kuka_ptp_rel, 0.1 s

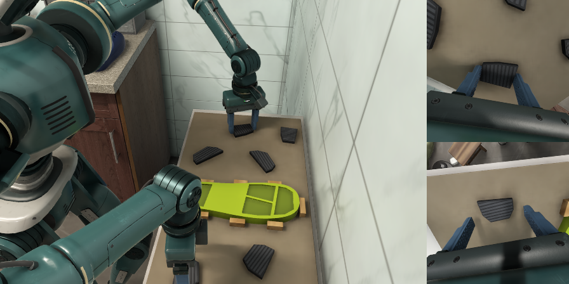R joints 100 55 -109 119 -90 77 -125, 394 -217 62, 0 1 -100, -14 99 1, 92. L joints -63 141 38 98 109 -55 -25, 477 258 34, 1 0 -100, -93 -37 -1, 59. Torso joints 435. Base. Camera 498 -590 683, -10 76 -64, 99 12 -1

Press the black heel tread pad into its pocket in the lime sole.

R: PTP_REL {A1 0.04, A2 0.01, A3 0.04, A4 0.04, A5 0.04, A6 0.05, A7 0.02}
L: GRIP(52.6)
